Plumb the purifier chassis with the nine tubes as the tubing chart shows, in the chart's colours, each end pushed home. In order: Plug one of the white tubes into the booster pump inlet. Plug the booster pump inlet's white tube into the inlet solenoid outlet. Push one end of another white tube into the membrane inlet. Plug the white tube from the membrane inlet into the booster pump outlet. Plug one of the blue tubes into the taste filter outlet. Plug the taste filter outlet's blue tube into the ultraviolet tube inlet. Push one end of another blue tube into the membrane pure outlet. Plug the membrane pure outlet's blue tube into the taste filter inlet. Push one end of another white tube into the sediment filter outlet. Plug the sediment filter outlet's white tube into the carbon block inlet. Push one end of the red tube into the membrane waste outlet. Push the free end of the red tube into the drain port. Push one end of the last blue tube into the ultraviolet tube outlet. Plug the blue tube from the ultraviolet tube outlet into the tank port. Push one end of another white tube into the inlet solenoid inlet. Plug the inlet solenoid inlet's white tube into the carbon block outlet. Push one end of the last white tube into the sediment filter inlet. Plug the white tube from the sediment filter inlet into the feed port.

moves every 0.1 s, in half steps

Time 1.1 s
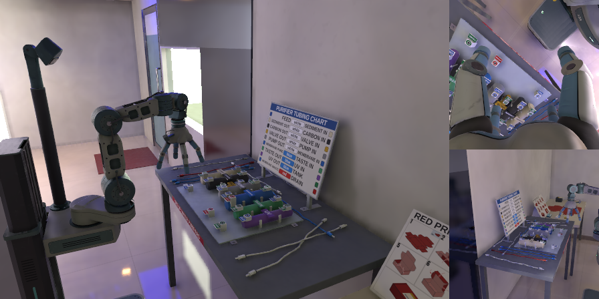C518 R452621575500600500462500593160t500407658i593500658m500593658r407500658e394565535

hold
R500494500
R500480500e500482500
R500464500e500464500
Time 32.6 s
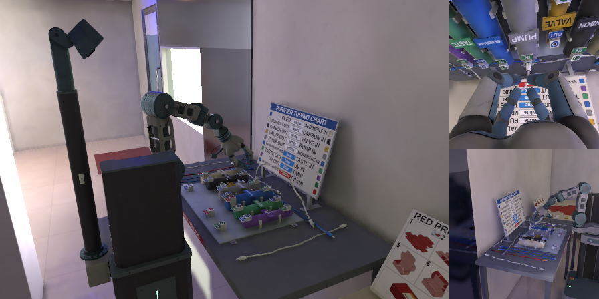C518 R524635607558580515536458583022t500480658i520500657m500520657r479500657e437555553

B504500500
B515500500
B531500500
B544500500
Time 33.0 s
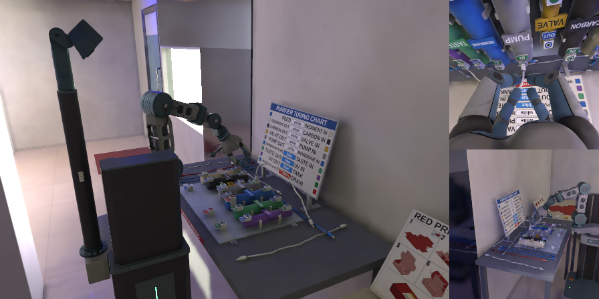C518 R521635613558580515536458583022t500480658i520500657m500520657r479500657e434555560

B551500500
B552500500
B548500500
B538500500
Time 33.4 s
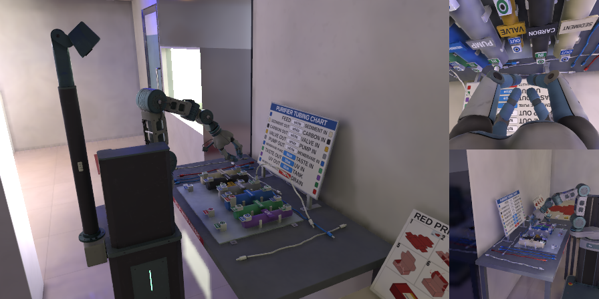C518 R511635634558580515536458583022t500480658i520500657m500520657r479500657e425555580

B524500500
hold
hold
R507496488506508500500 B500500500
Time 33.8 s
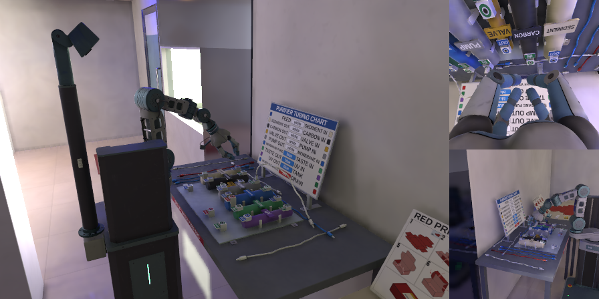C518 R509635639558580515536458583022t500480658i520500657m500520657r479500657e422555585

R512496481513518501500
R523494466522534505500
R535492452528548510500
R543492444535560515500
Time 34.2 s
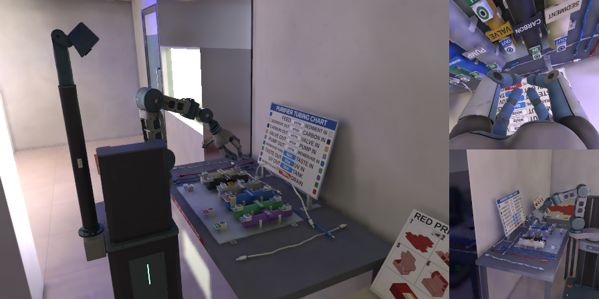C518 R514633632558580513556449565022t500480658i520500658m500520657r479500657e422555584

R543494444537568515500
R543494444537572515500
R541494448538572514500
R541496450537572511500
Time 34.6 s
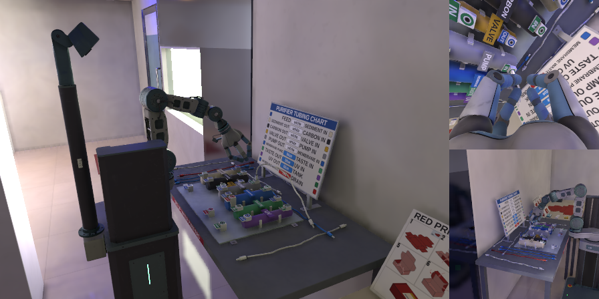C518 R523632620554584507583446512022t500480658i520500658m500521657r479500657e427555585

R541496450535574510500
R540496452535576510500
R539498453534576508500
R537498453533576505500
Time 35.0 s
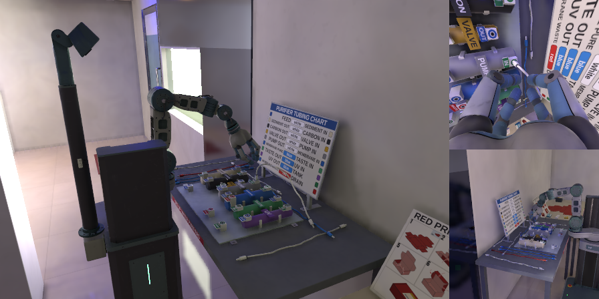C518 R531632609549587500576457452022t500480658i520500658m500521657r479500657e434555587

R537498453533578505500
R537498453531578504500
R538498455530578502500
R538500455529578499500
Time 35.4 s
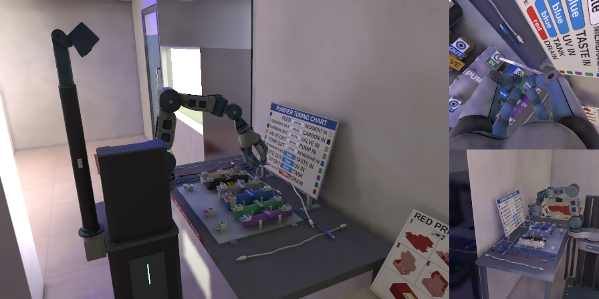C518 R539631599544589493536475410022t500480658i520500658m500520657r479500657e443556588

R539500453527580498500
R539502453527580498500
R539502453526580496500
R542502452525578493500
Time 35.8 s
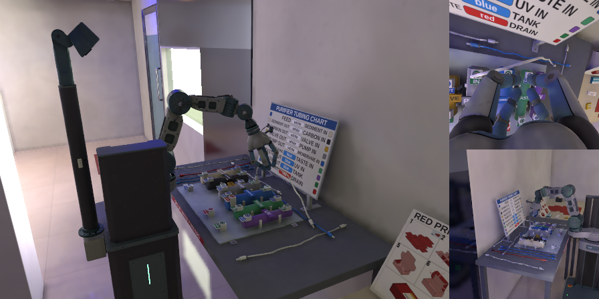C518 R548632589539591486477495403022t500480658i520500658m500520657r479500657e453559588

R542504451523578492500
R543506449521580491500
R546508448521580491500
R549510445520576489500
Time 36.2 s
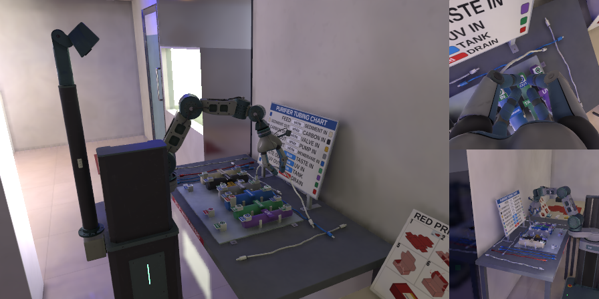C518 R557633578533592480426512433022t500480658i520500658m500520657r479500657e465564587

R552516439518574488500
R552522437515572489500
R554530438512566488500e571544476
R548538447508548490500e558540476
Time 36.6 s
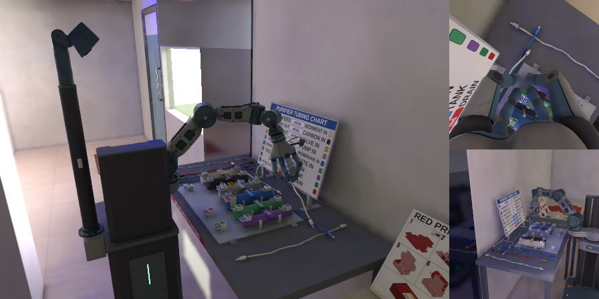C518 R568638564528592474405524482022t500480658i520500658m500520657r479500657e480573583

R536542456505530493500e543534481
R522534474502514496500
R514524488
R506512496
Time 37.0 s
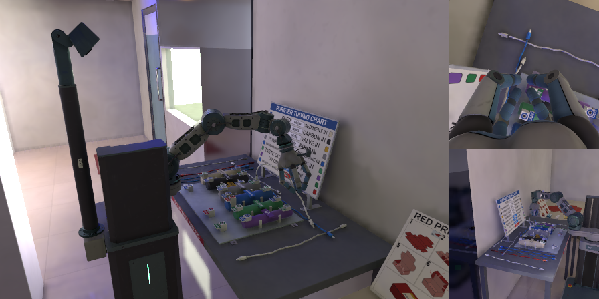C518 R574645558527592472404527497022t500480658i520500658m500520657r479500657e487579580

R501504498
hold
hold
hold
hold
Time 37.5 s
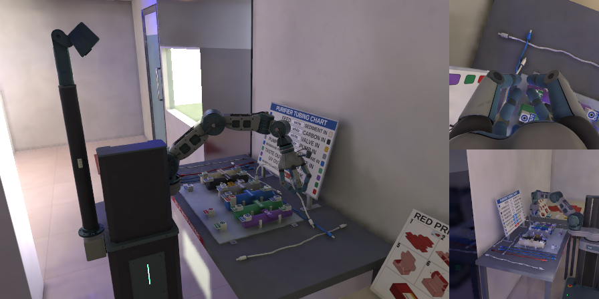C518 R574646557527592472404527496022t500480658i520500658m500520657r479500657e487579580

R498500504 B498500500
R496500509 B496500500
R492500514 B493500500
R490498520 B490500500
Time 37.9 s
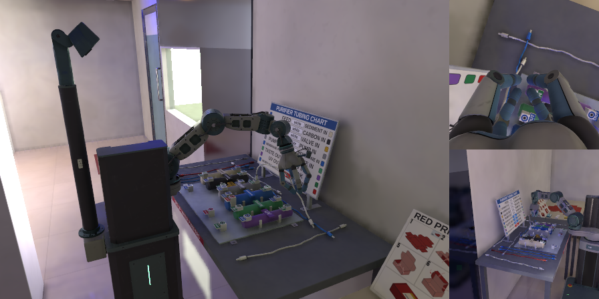C518 R574646558527592472404527496022t500480658i520500658m500520657r479500657e487578580

R490500524 B488500500
R490500524 B487500500
R487500525 B486500500
R487500525 B486500500
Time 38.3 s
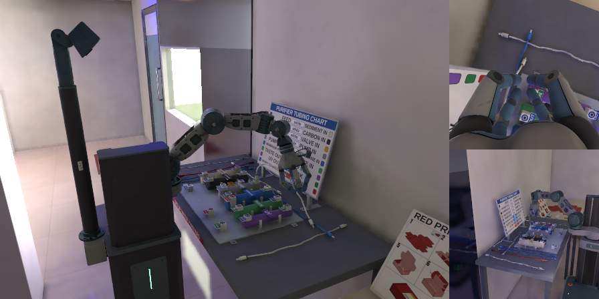C518 R574646558527592472404527496022t500480658i520500658m500520657r479500657e487577578

R489500521 B488500499
R491500520 B490500499
R491500516 B492500500
R494500508 B494500500
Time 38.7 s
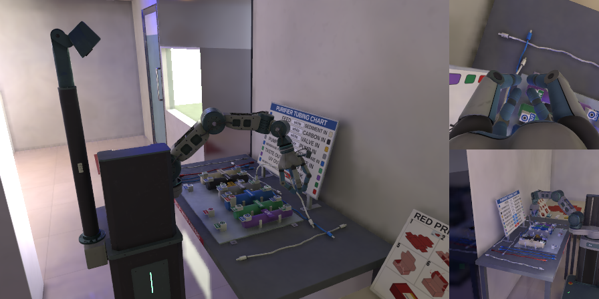C518 R574646558527592472404528496022t500480658i520500658m500520657r479500657e487576576

hold
hold
hold
R503506499
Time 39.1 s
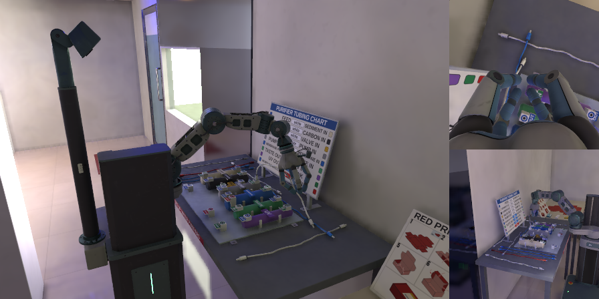C518 R574646557527592472404527496022t500480658i520500658m500520657r479500657e487576575

R509514495502500501500
R518528492505502504500
R525540491508506508500
R531548487511508509500
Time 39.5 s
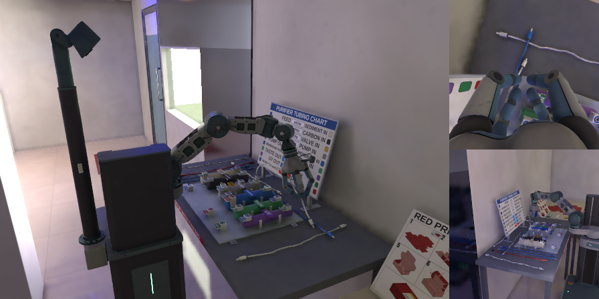C518 R577651556524594474403524499022t500480658i520500657m500520657r479500657e493581573

R533550483515508511500
R531550478513506510500
R530550474511504509500
R524546473507502505500
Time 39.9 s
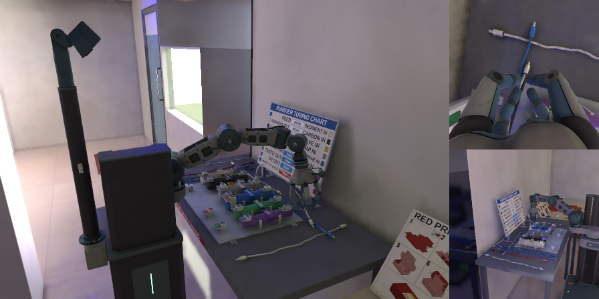C518 R584662552515597482402516506022t500480658i520500657m500520657r479500657e504593566

R517542470
R510534480
R506530490
R503522497
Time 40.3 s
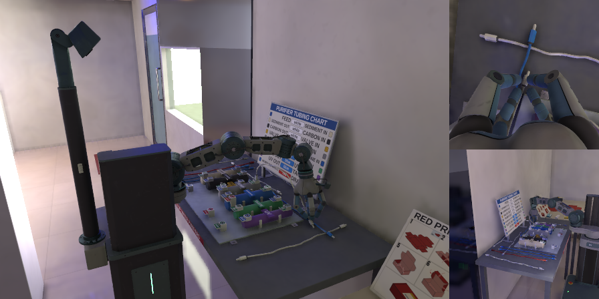C518 R586671548514597483401516506022t500480658i520500657m500520657r479500657e507599562

R500512500
hold
hold
R500500500
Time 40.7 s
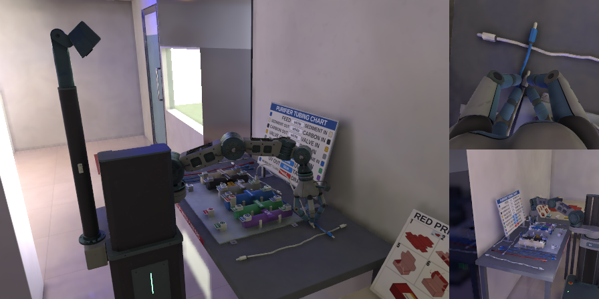C518 R586672548515597483401516506022t500480658i520500657m500520657r479500657e507599562

hold
hold
R500504500500502500500
R501510498
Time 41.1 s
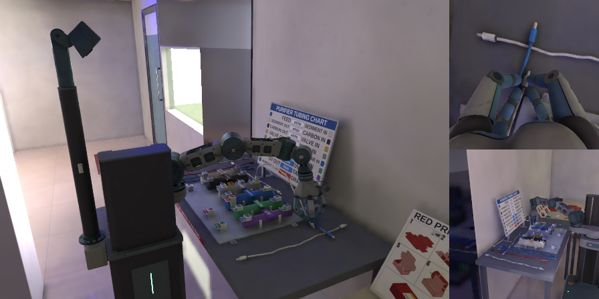C518 R586673548515597483402516507022t500480658i520500657m500520657r479500657e507599562

R501512498
R499512497
hold
hold
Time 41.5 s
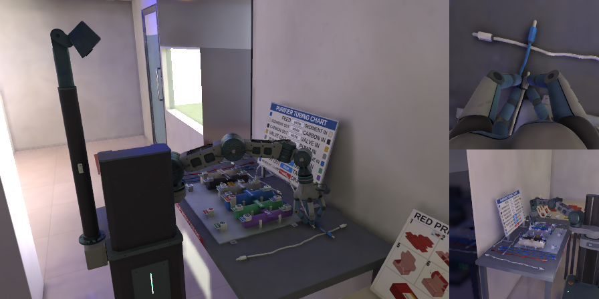C518 R586675547514597483402516507022t500480658i520500657m500520657r479500657e507600562

hold
R500500500
hold
Rt500506500i495500500m500495500r505500500
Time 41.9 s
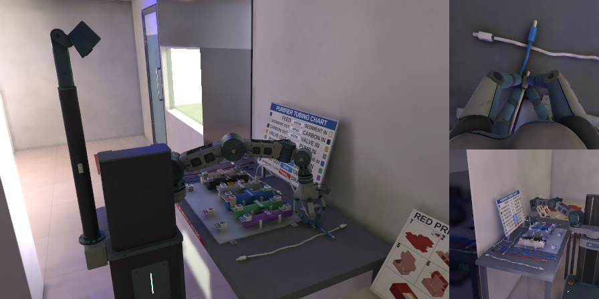C518 R586675547515597483402516507022t500480658i520500657m500520657r479500657e507600562

R500502500
Rt500506500i498500500r505500500
R500502500t500504499i501500499m500495500r506500499
R500504500t500506497i490500496m500492496r509500496
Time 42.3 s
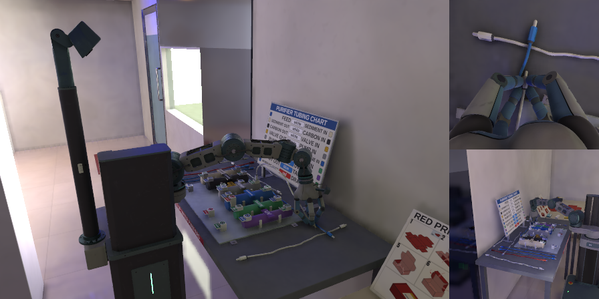C518 R586675547515597483402516507013t500485658i518500658m500517658r483500658e507600562

Rt500506497m500491496r509500496
R500502500
hold
hold
hold
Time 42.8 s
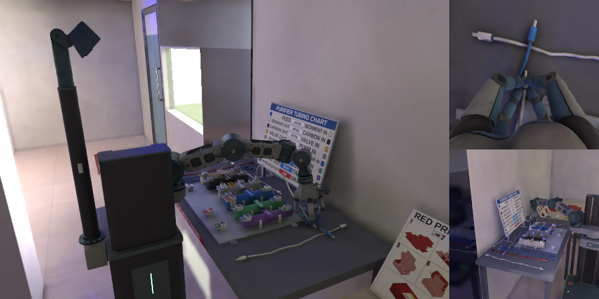C518 R586675547515597483402516507011t500486657i517500658m500516658r485500657e507600562

R498488499
R496468498
R485438494501500498500
R472412488499498491500t500504498i494500497
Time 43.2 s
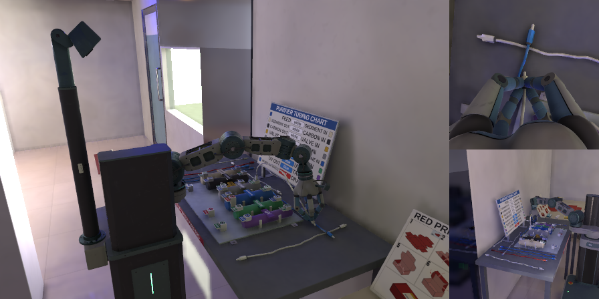C518 R585669547515597483402517507008t500488657i513500656m500516658r486500657e505596563

R456398481498496480500e416390510
R444394479497494471500
R435398475498492464500
R431404478494486463500
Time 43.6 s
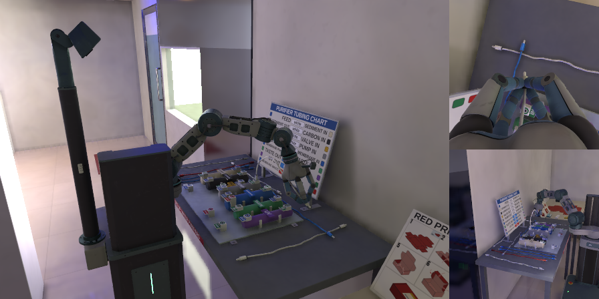C518 R575646542536592482407537502008t500488656i513500656m500516658r486500657e482572565

R436418482484468472500
R444432483472448484500
R456446486462436493500
R463456491455434499500
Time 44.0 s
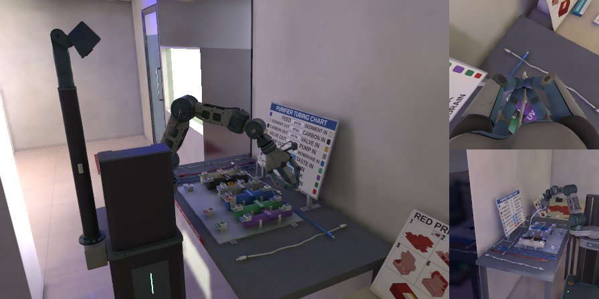C518 R563631539556581483420548463008t500488656i513500656m500516658r486500657e459561568

R467462495453434504500
R472466499453436509500
R478472500459446509500
R482480501466458508500
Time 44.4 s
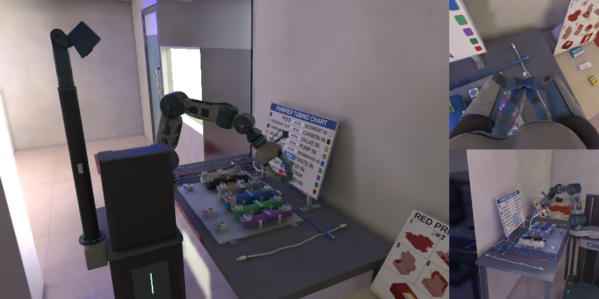C518 R557623538561578483446525419008t500488656i513500656m500516658r486500657e450557569

R488488502478472506500
R493494501488484504500
R498496499495492502500
hold
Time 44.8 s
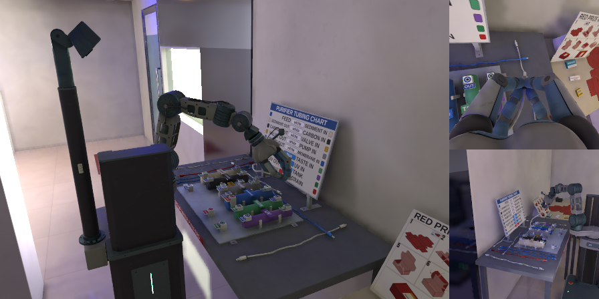C518 R556621539561577483459513410008t500488656i513500656m500516658r486500657e448557570

hold
hold
hold
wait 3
R498500499 B502500500
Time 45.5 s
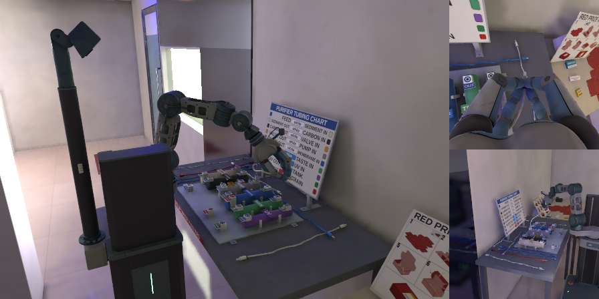C518 R556621538561577484459513410008t500488656i513500656m500516658r486500657e448557570

B511500500
B523500500
R498498506498500499500 B534500500
B543500500
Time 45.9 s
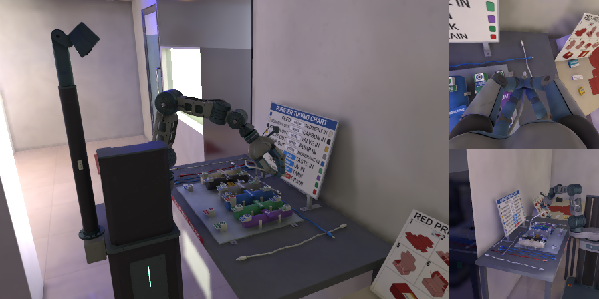C518 R551621549561577483459513410008t500488656i513500656m500516658r486500657e444557578

B551500500
B558500501
B562500501
B564500500
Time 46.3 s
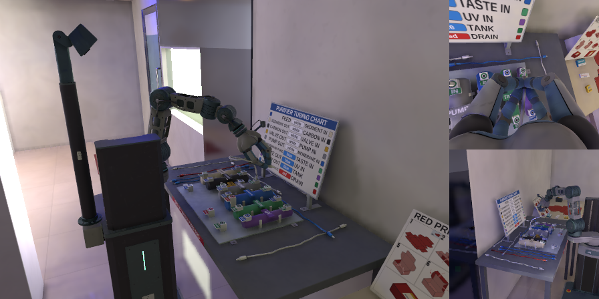C518 R540621573561577483459513410008t500488656i513500656m500516658r486500657e434557601

B563500500
B559500500
B554500501
B547500501
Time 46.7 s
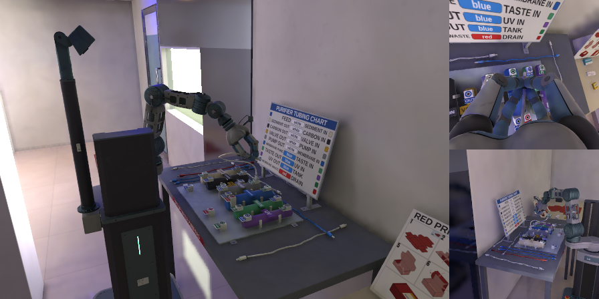C518 R529621596561577483459513410008t500488656i513500656m500516658r486500657e422557625

B538500500
B527500500
B516500500
hold
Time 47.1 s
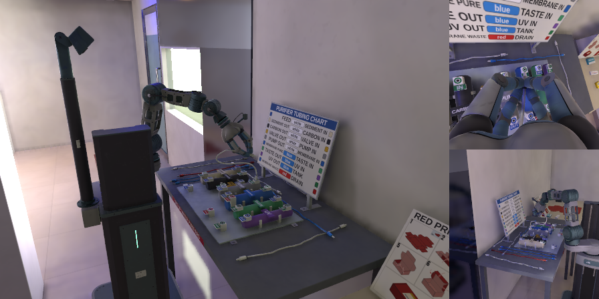C518 R525621606561577483459513410008t500488656i513500656m500516658r486500657e417557637

hold
hold
hold
hold
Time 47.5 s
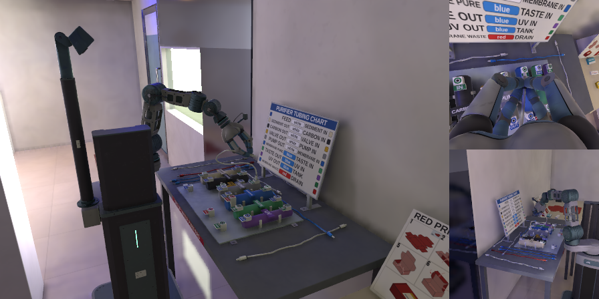C518 R525621605561577483459513410008t500488656i513500656m500516658r486500657e417557637

hold
R497498501494494500500
R493494506487484501500
R486490512474468506500
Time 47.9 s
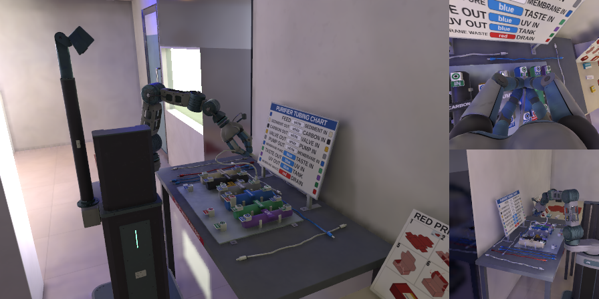C518 R524620606562576483467506406008t500488656i513500656m500516658r486500657e416557637

R484490517463454510500
R485498526456446512500
R486506529453442513500
R488512528451440514500
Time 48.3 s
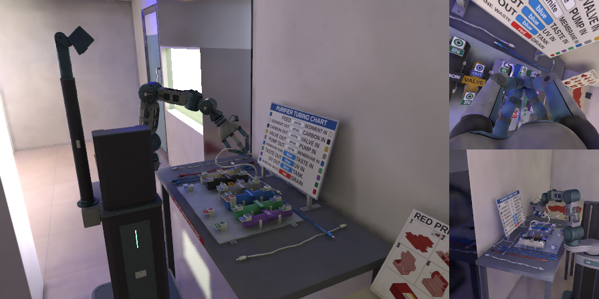C518 R521620611562576483508472404008t500488656i513500656m500516658r486500657e412556640

R491518527451438514500
R493522527451438514500
R492524525449440513500
R493526523449440513500
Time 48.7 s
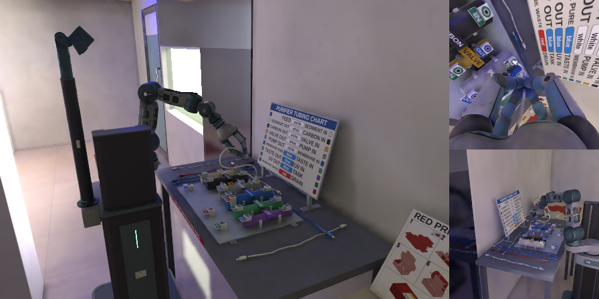C518 R519625617562576483550444434008t500488656i513500656m500516658r486500657e410556642

R493528523451438514500
R493530523450438516500
R493532523451440514500
R491536522451440514500
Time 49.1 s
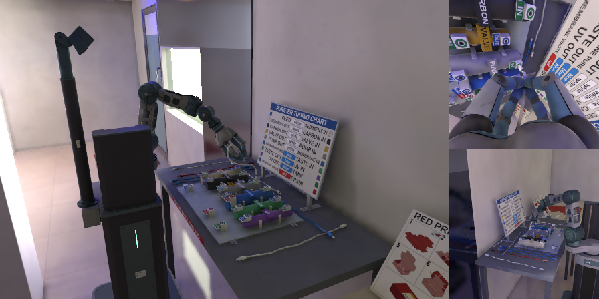C518 R517632622562576483576436487008t500488656i513500656m500516658r486500657e410556643

R491540520451440514500
R493546521453442513500
R491552520456446512500
R493554517463456510500
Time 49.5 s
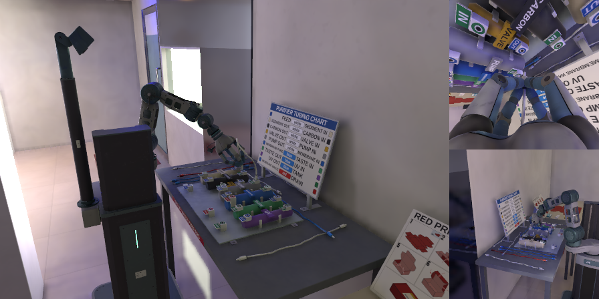C518 R516642626562576483575448540008t500488656i513500656m500516658r486500657e412557644

R495552511473468508500
R498542506485482505500
R497528503
R497514501500498500500
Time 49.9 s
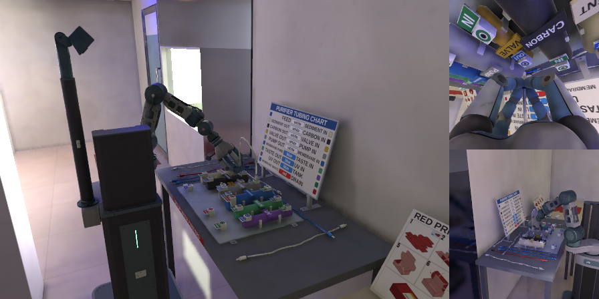C518 R515650627562577483571455554008t500488656i513500656m500516658r486500657e417558644

hold
hold
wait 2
R502500501
R504504500500500504500
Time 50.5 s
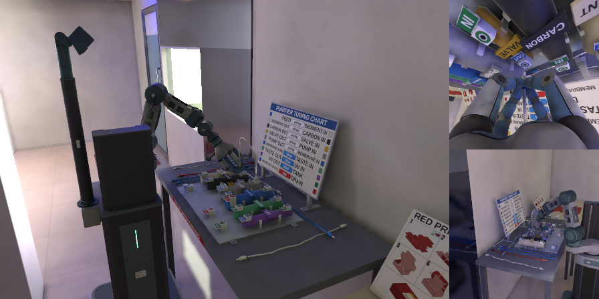C518 R515651627562577483571454554008t500488656i513500656m500516658r486500657e417558644

R504508500502500510500
R504510500502500510500
R504510502501500507500
R502510501502500505500
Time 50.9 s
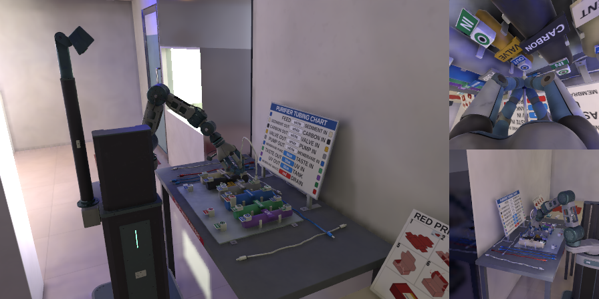C518 R516653627557581484574458553008t500488656i513500656m500516658r486500657e420559643

R502510501502500505500
R501512498
R500512500
R498512499
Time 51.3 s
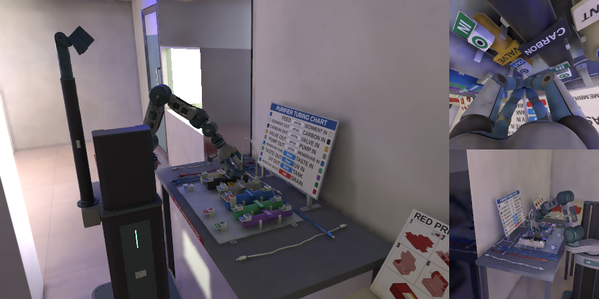C518 R516655627555582485575460553008t500488656i513500656m500516658r486500657e422560643

R498512499
R500512500
R500512500
R498514499
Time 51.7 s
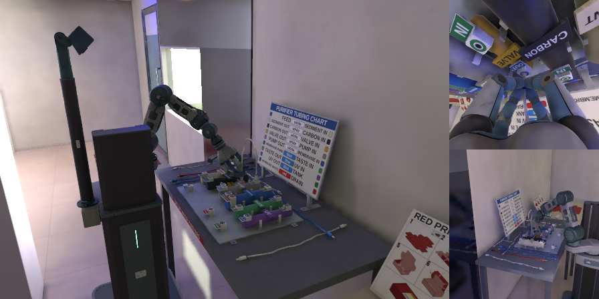C518 R516657627556582485574459553008t500488656i512500656m500516658r486500657e423560643

R500500500500500500500
hold
R502496501
hold
